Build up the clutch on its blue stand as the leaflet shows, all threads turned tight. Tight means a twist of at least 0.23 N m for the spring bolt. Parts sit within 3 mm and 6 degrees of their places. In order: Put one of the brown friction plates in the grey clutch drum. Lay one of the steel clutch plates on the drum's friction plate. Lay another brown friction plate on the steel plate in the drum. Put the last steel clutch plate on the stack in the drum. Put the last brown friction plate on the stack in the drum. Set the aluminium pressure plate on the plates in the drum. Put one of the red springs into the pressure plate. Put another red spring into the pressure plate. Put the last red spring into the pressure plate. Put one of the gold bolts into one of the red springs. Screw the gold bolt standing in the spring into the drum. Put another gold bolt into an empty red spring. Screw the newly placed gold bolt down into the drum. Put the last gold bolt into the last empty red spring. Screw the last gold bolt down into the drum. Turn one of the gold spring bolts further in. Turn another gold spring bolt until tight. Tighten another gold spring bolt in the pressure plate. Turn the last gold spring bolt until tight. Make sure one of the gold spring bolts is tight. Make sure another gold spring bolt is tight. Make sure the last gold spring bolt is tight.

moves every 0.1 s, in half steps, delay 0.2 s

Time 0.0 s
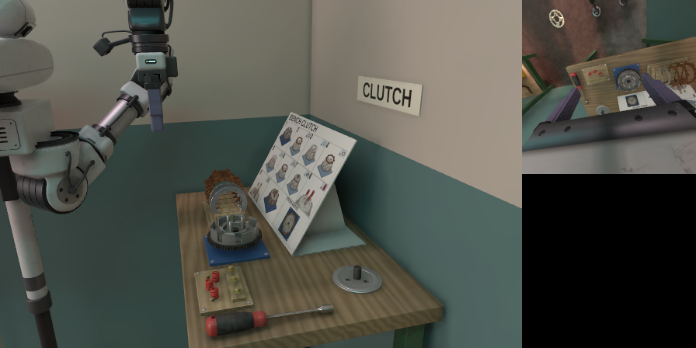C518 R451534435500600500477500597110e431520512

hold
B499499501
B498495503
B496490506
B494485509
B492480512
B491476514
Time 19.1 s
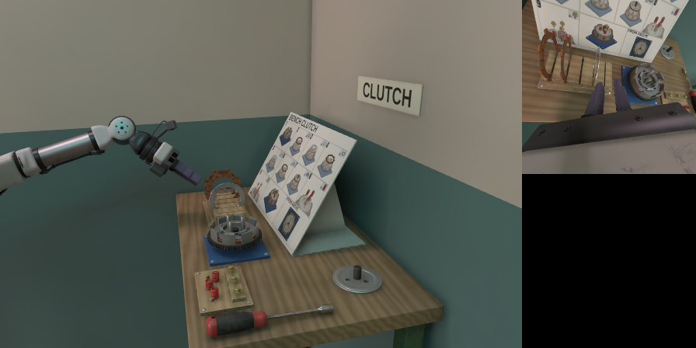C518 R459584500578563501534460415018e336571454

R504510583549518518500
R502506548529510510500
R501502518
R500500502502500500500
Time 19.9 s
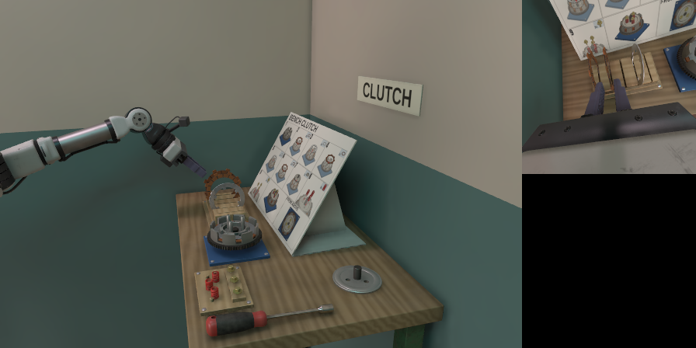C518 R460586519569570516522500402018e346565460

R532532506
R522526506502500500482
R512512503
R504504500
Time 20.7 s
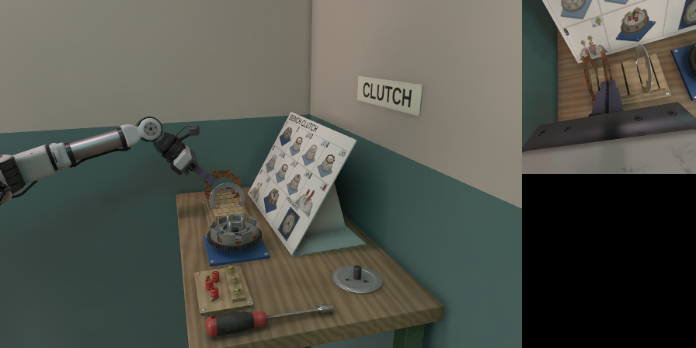C518 R466592521569570516522501402003e351567462

R500456500
R500416500498498500500
R501394492494496500500
R502394476486496497500
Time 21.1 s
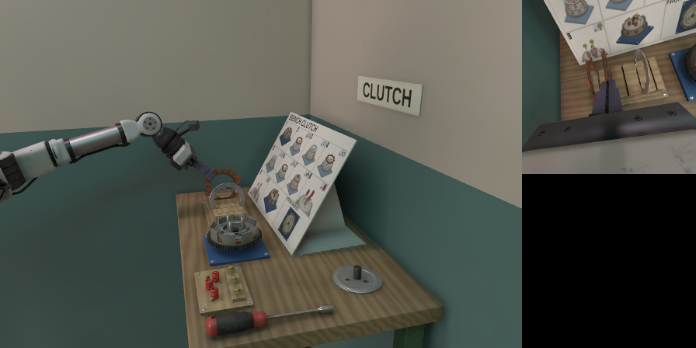C518 R466589521569570516522501402002e351566462

R506418450469490490500
R510450425451482482500
R513490407437478479500
R516520395430478476500
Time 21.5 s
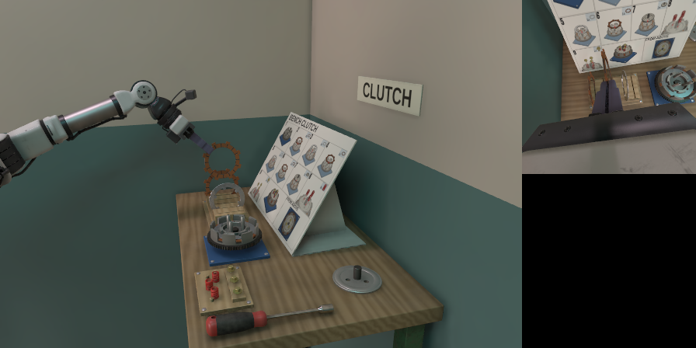C518 R467567513572569509528484405002e353556461

R517536389426476474500
R515538387424474474500
R515536389424476474500
R514538395428476476500
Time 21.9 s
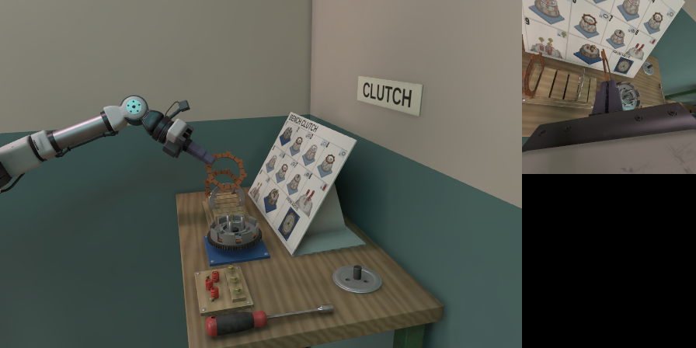C518 R470571491583555491535436432002e345564459

R513552405433478479500
R511564417441480479500
R509568440457486485500
R505562464477494492500
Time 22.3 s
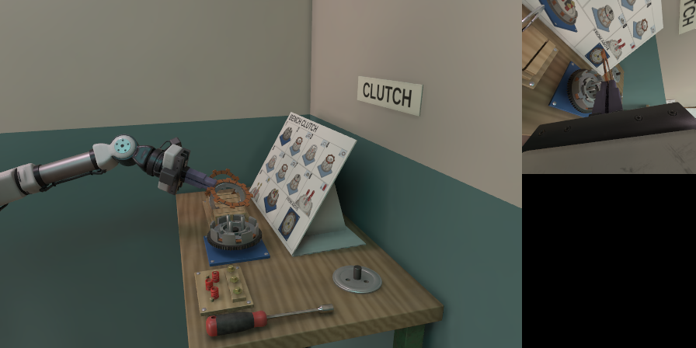C518 R473579472592536484531409473002e335578453

R501540484490498497500
hold
hold
hold
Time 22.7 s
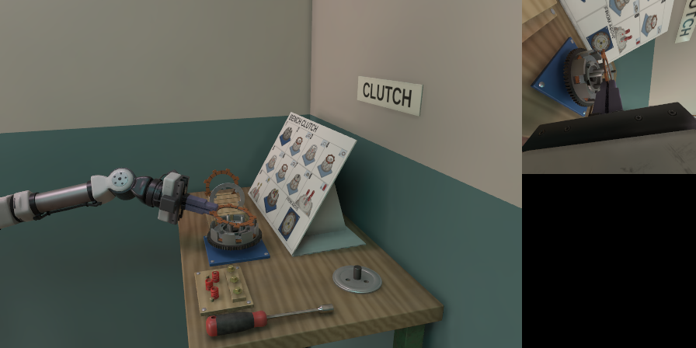C518 R474591464596525484524403495002e331590448

R504504502
R504510502
R504516502
R500520500
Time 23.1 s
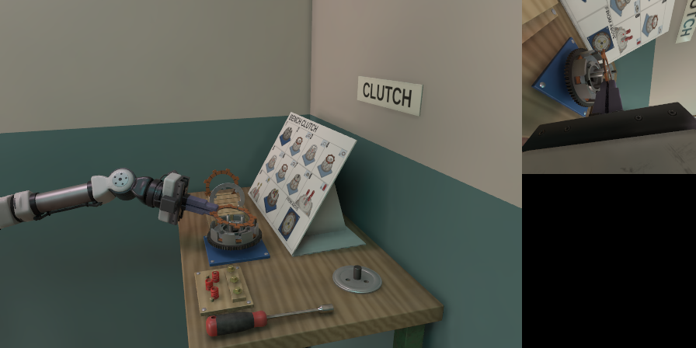C518 R474592464595525484525403495002e332589448

R500522500
R500520500500500500510
R500508500
R500498500
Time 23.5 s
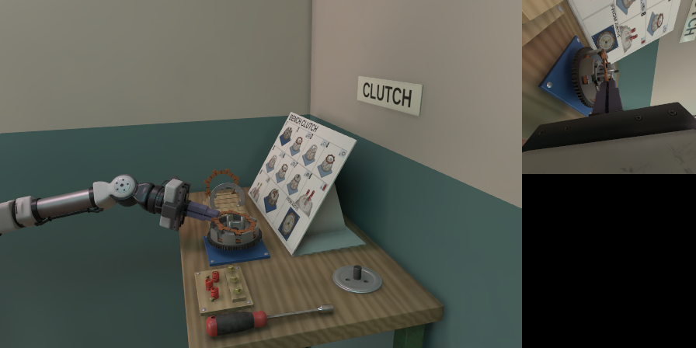C518 R475596464595525484524403495002e332592448

hold
R502498500
hold
hold
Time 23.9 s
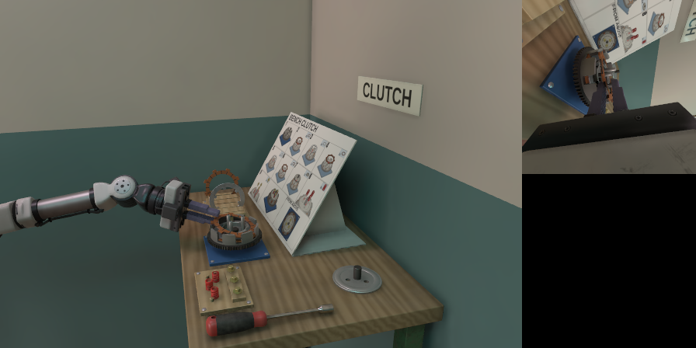C518 R475596464595525484525403495012e332592448

hold
R484496503
R467490507502502502506
R463482515513508507500
R470478526525514516500
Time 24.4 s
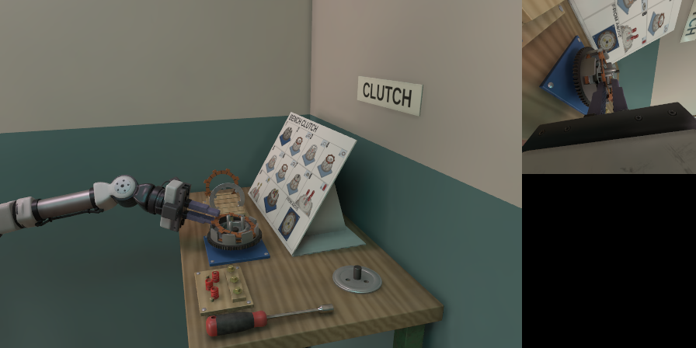C518 R474596464595525484525403495012e331593447

R479472538542524525500
R484466549553534534500
R488462555559536537500
R489464559561538539500
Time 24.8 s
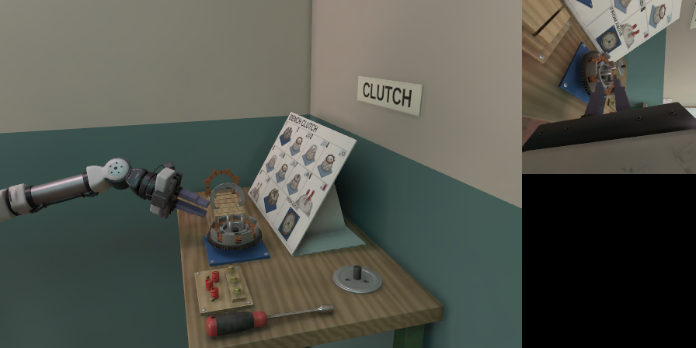C518 R467591469590539480533409475018e331585449

R497472570567540541500
R506482581569542544500
R514494583565538541500
R518500580559534537500
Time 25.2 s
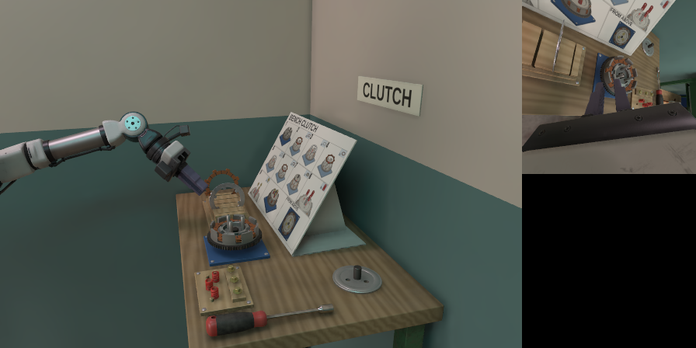C518 R465584482569571483542442430018e343562458

R518504574554532532500
R517504564546526528500
R509504539529514516500
R503502514
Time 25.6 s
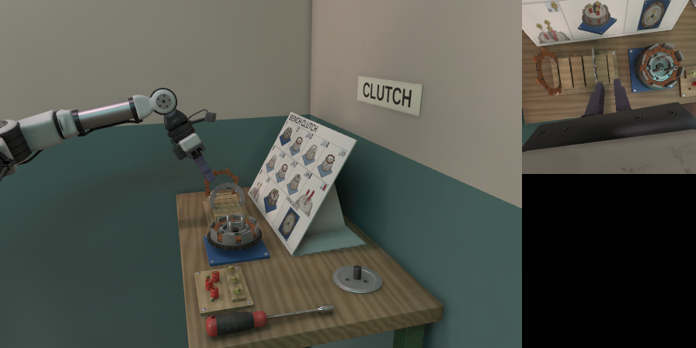C518 R468583498544590503528489405018e360547462

R500502502502500500500
hold
R502506500
R508522503498500500500
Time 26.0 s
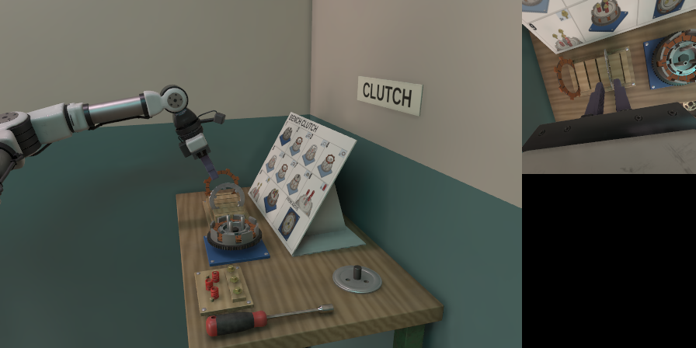C518 R470583503538592512522503403018e364544462

R516538503
R516542503
R512532503500500500482
R508516501
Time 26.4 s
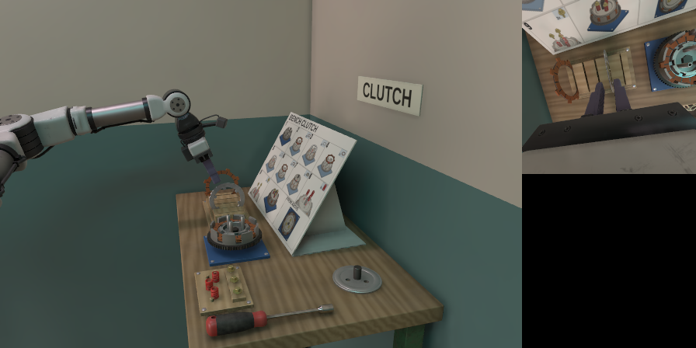C518 R471586504538592511522503403018e366546463

hold
hold
hold
hold
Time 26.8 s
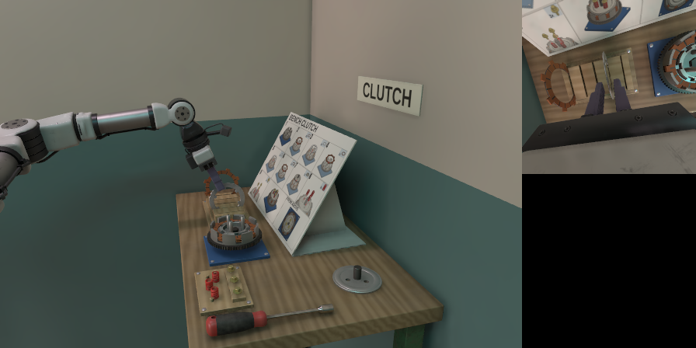C518 R473591504538592511522503403018e367548464

R498492500
R500456502
R500416500
R500392494496498496500
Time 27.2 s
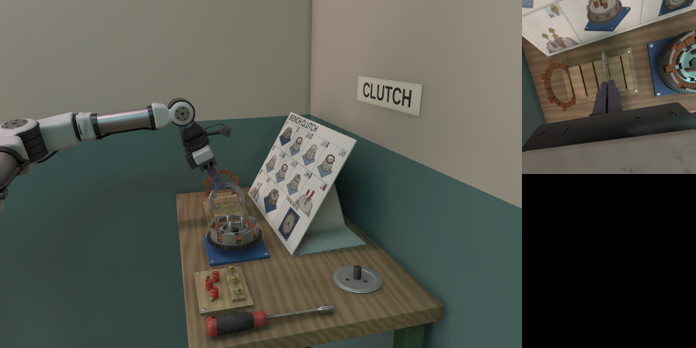C518 R473591504538592511522503403001e367548464

R501394484489492491500
R501418468475484482500
R502450448462474473500
R501490436451468466500
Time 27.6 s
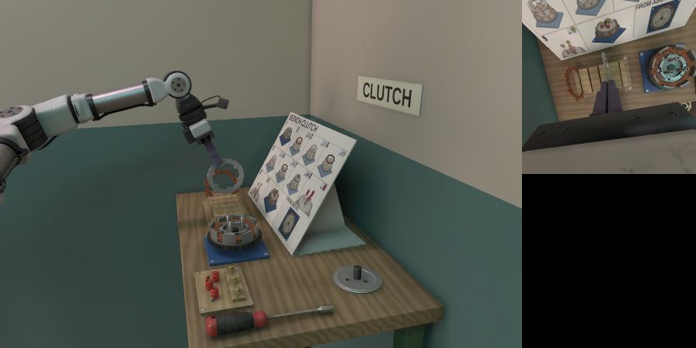C518 R473571503540591509525498403001e369540462

R503520430445464464500
R504536426441462459500
R504538424439460457500
R502536424439460457500
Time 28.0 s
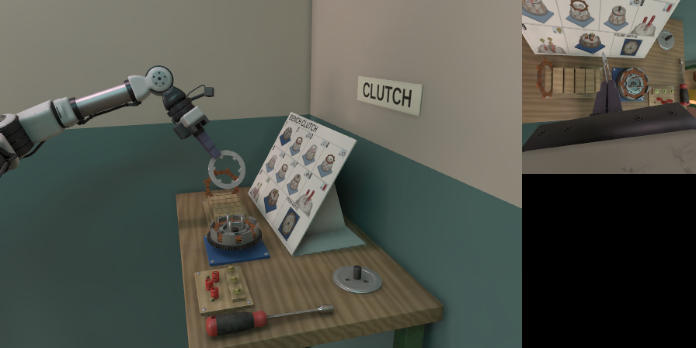C518 R473567490560580492540461417001e358547461

R502536428441460459500
R499540434443462459500
R499544440447466462500
R498552448452470466500
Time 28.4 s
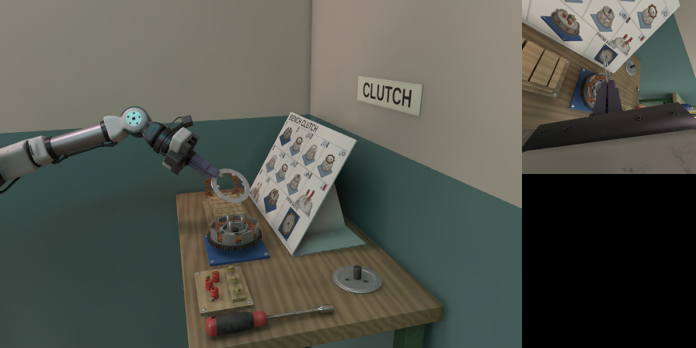C518 R474575475584552484541420456001e341567457

R499558458462476473500
R500556474477486484500
R501546490
R500528500
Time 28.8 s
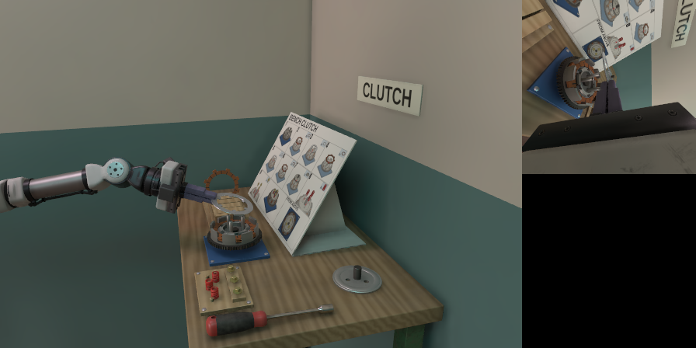C518 R474586464597524492524403494001e329582448

hold
hold
hold
R502506500
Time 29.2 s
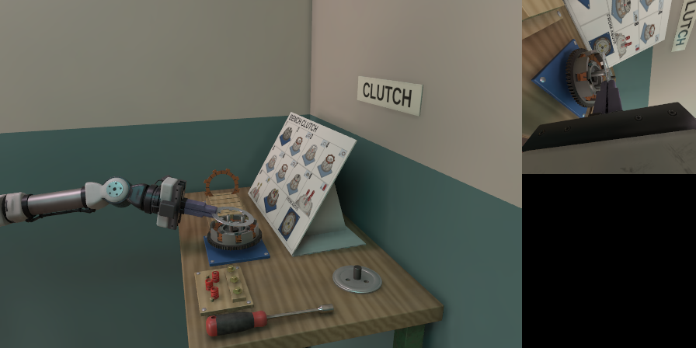C518 R474592463597522493522402498001e328587447

R506510500502502500500
R504514500
R502516500
R500518500
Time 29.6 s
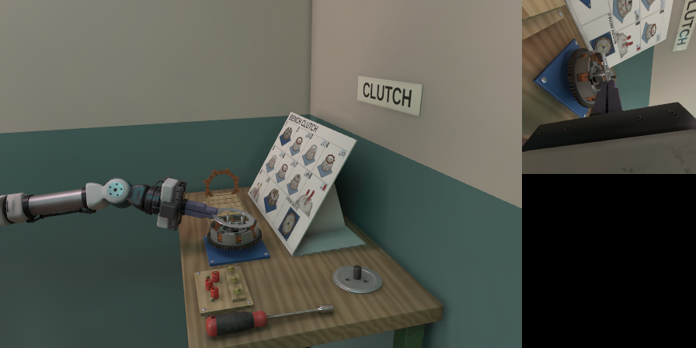C518 R474593463597522493522402497001e329587447

R500516500500500498511
hold
R502498500
hold
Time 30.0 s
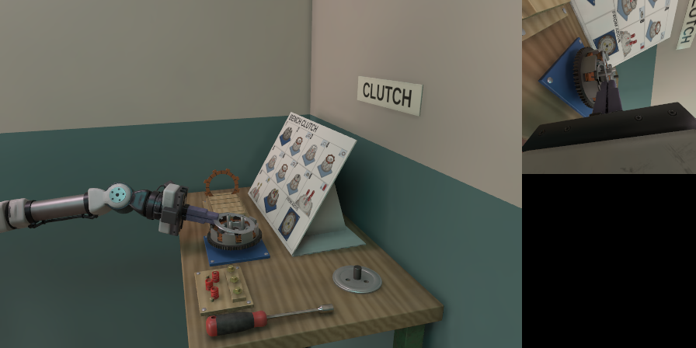C518 R474597463597522492522402497001e329591446

hold
hold
hold
hold
